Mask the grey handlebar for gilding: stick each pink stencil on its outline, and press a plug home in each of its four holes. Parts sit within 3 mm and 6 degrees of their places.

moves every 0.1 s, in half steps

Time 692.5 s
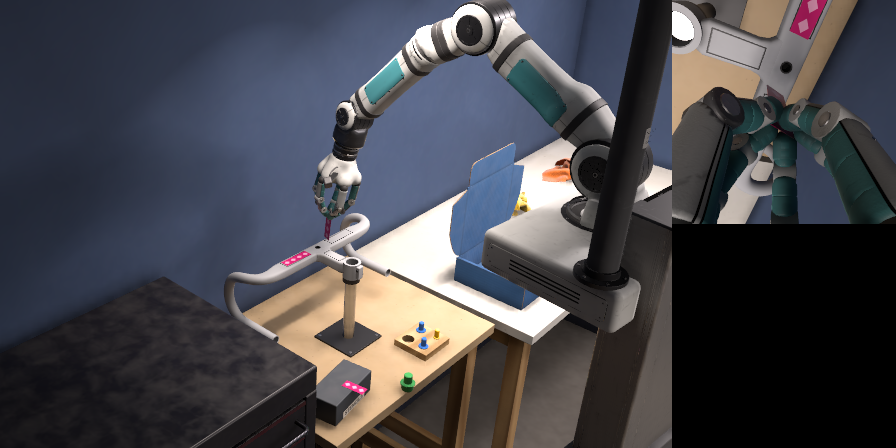C529 R503736700481598500467494594014t500485646i507498646m509513646r492512646l488496646e574607647

R502510544486466490500
R503514530487472493500
R504514515489478493500
R505508505495488497500
R504502501498496500500
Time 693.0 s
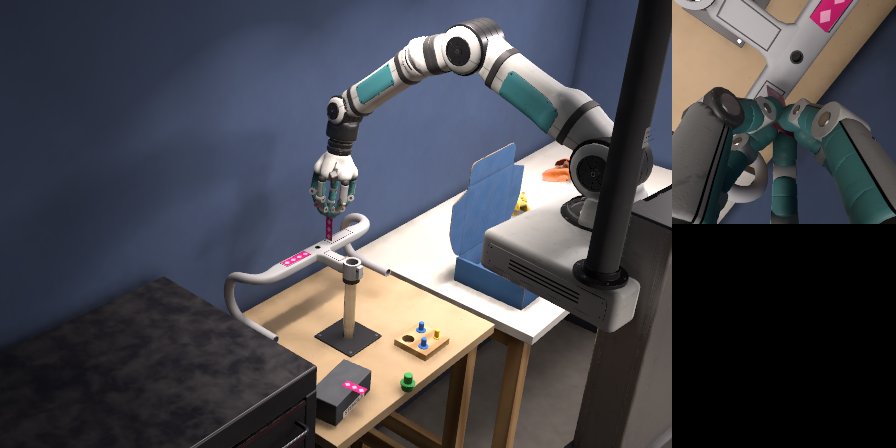C529 R504740706488599487449505586014t500485646i507498646m509513646r492512646l488496646e571620654

hold
hold
R512508509503500497500
R520516519508500494500
R525522525510500492500
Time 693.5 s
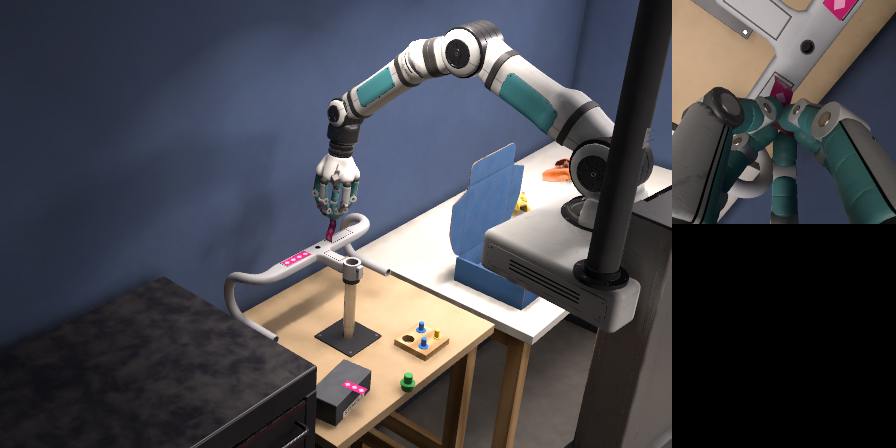C529 R506742709492599491449504586014t500485646i507498646m509513646r492512645l488496646e571621655

R527522525510502492500
R526524521513502489500
R522526518518500486500
R516526512521500482500
R512524509521500480500
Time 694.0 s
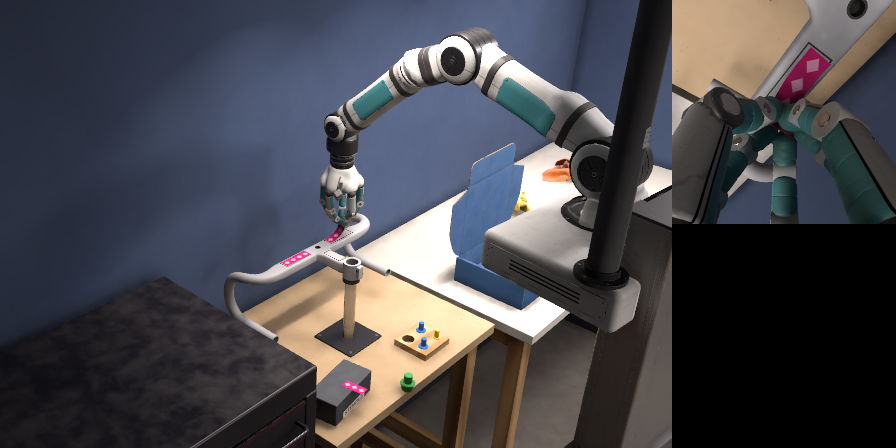C529 R511749714503600503450498586014t500485646i507498646m509513646r492512645l488496646e569625655

R509522506521500480500
R507520506521500482500
R505518505518500486500
R505520503515500487500
R506518501513500489500
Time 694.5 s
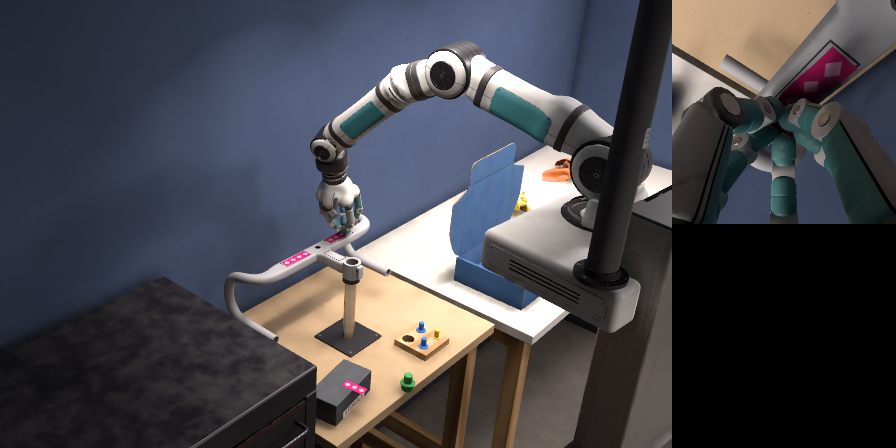C529 R513755716519596521449491585013t500485646i507498646m509513646r492511645l488496646e564631652

R504514501511500488500
R504506501508500494500
hold
hold
hold
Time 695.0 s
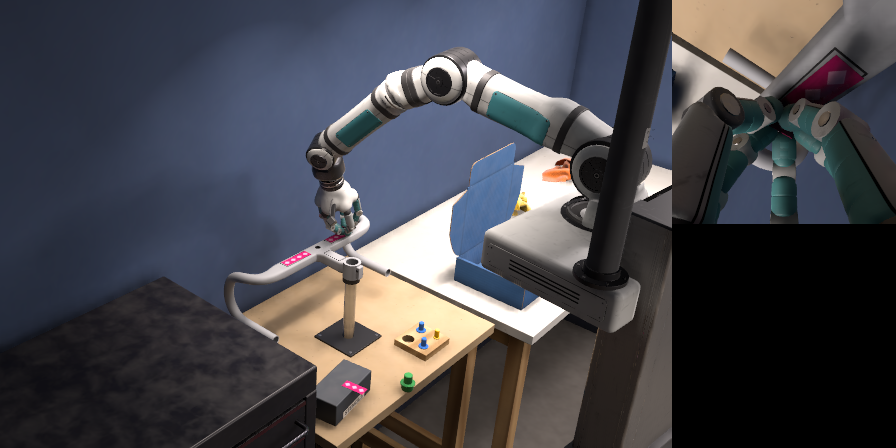C529 R513757716523594526448489585013t500485646i507498646m509513646r492511645l488496646e562634651

hold
hold
hold
hold
hold
R504500499
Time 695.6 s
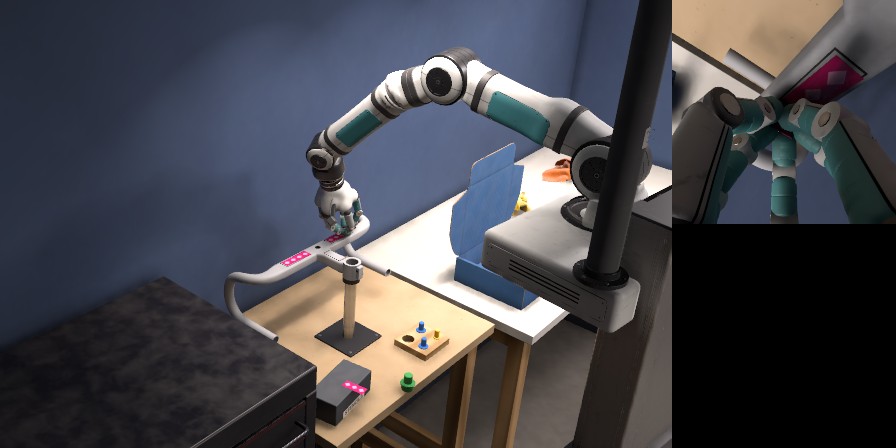C529 R513757716523594526448489585013t500485646i507498646m509513646r492511645l488496646e562634651

R504504499
R504506499
hold
Rl500499500
Rt500499500i501500500m500501500l499500500
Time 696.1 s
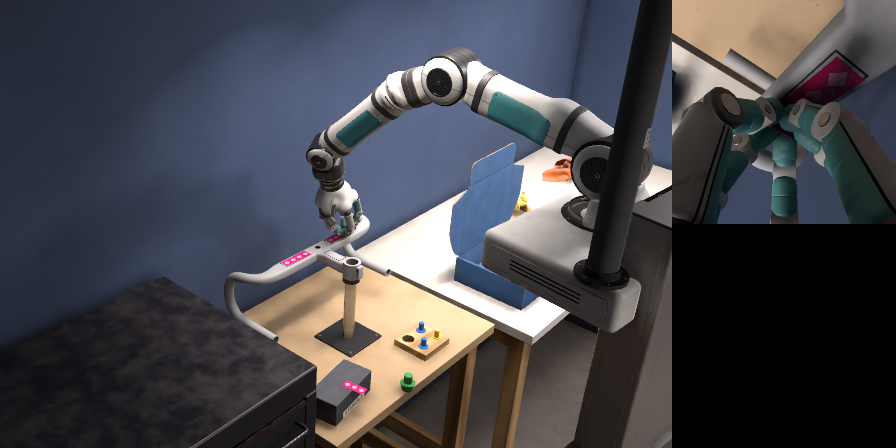C529 R513757716523594526448489585013t500486646i507498646m509513646r492512645l488496646e562634651

Rt500498500m501501500r499501500
R505504503i502499500l498499500
R507502504t500497501i502499500m502502500r499502500
R507500504t500495501i504498500m503504500r498504500l496499500
R509500504t500490501i510496501m506508501r494508501l492497500
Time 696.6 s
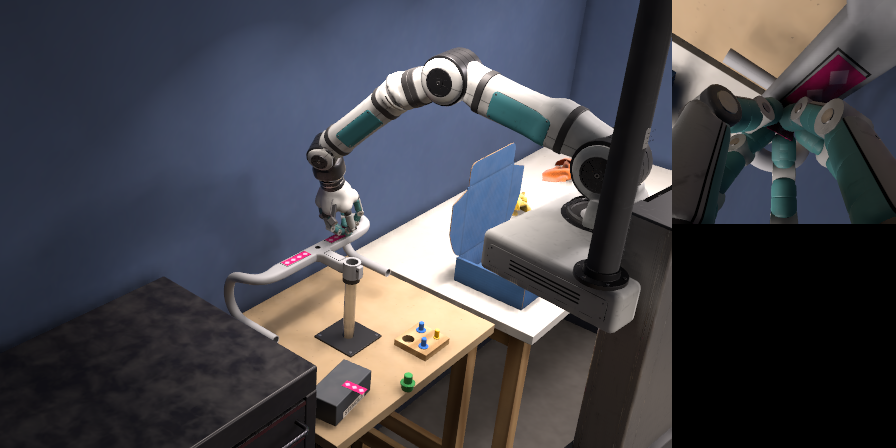C529 R514757716523594525448489585016t500485645i508498645m510514645r491512645l486496646e562634651

R509498504t500485501i518494501m509511501r491513501l490497500
R507496506t500484501i524491502m511514501r489517501l488496500
Rt500493501i523492503m507509501r492513502
R506498501i521493503m502502501r498503501
R506500501t500502500i518494503m498497500r501498500
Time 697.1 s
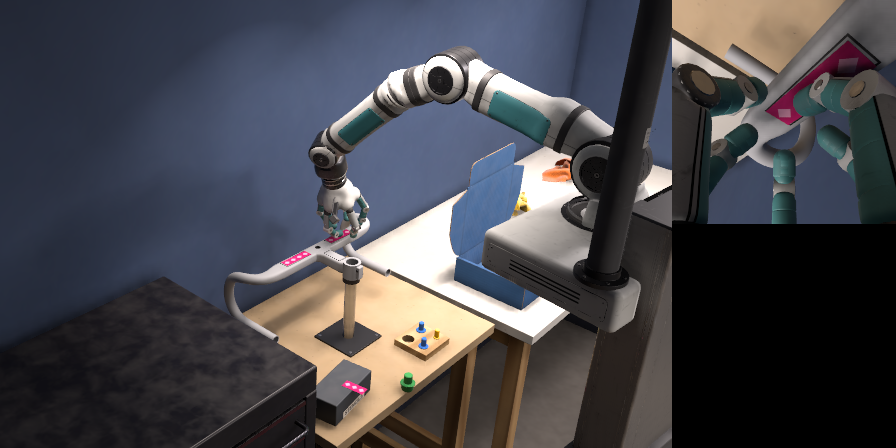C529 R515757718522594526448489585051t500468647i523492643m520528646r480528646l473491646e563633652

R506500501i517495504r502496500
R506500499i515495505
R505494497m499499500
R503488497i512496505
R501480496i510497505
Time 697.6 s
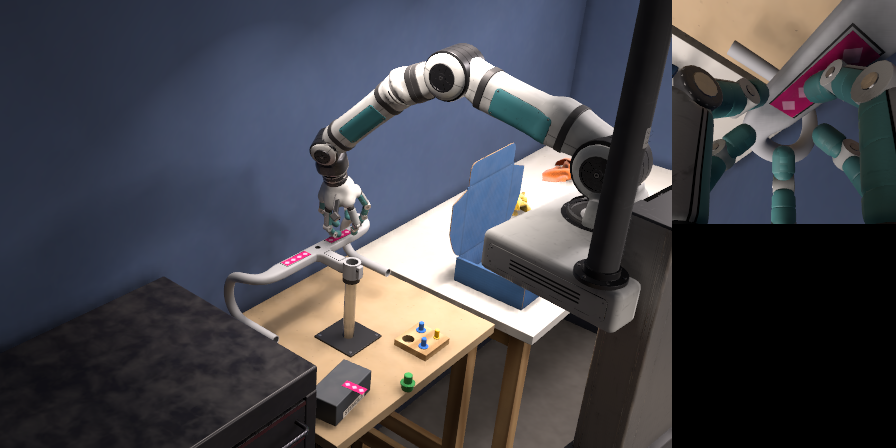C529 R515755718522594525448489585044t500470647i535489646m518524646r482524647l472491646e563632652

R503476497i506498504
R502480499i496501501
Ri489504498
Ri489504497
Ri492503498
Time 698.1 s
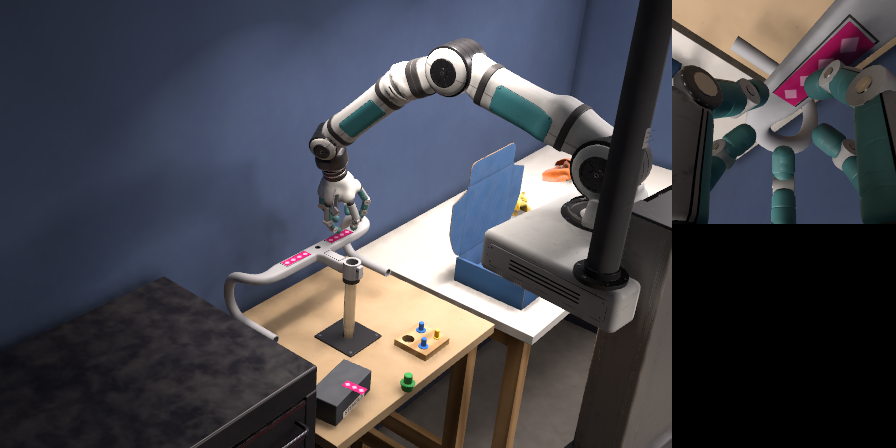C529 R515751718522594526448489585044t500470647i534489648m518524647r482524647l472491646e564629651

R505498503i496501499
R519500515
R531502526
R529506525
R520510519
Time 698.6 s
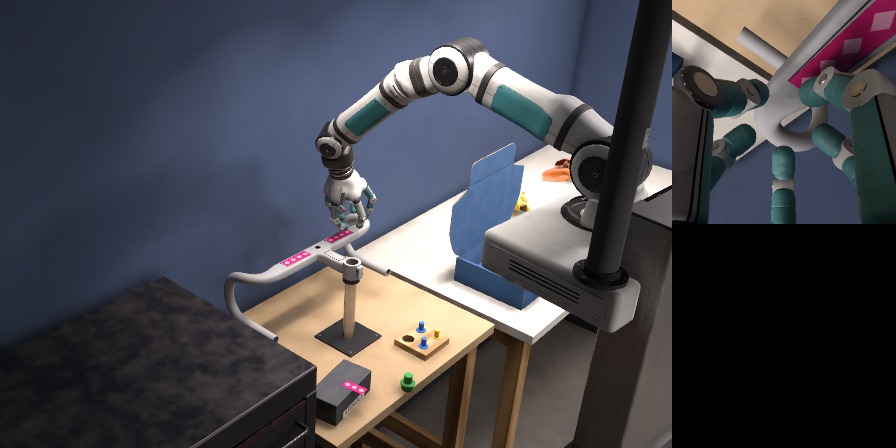C529 R519752722523594525448489585044t500470647i529491647m518524647r482524647l472491646e566630653

R510514509
R505516503
R504512501
R504506501
R504498499
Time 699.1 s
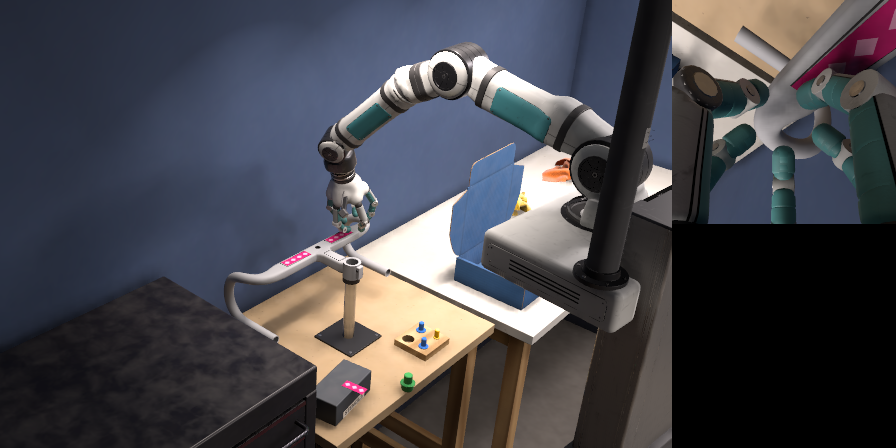C529 R520756724522594526448489585044t500470647i527491646m518524647r482524647l472491646e566632655

R501490496
R491488486i503500501
R479488474i501500500
R478494472
R482502479
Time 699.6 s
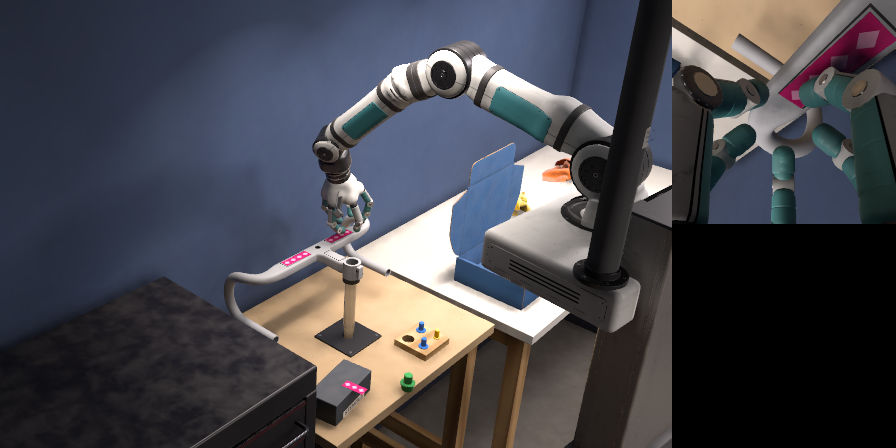C529 R516754719523594526448489585044t500470647i529491647m518524647r482524647l472491646e564631652

R493510488
R499514496
R502512499
R504512499
hold
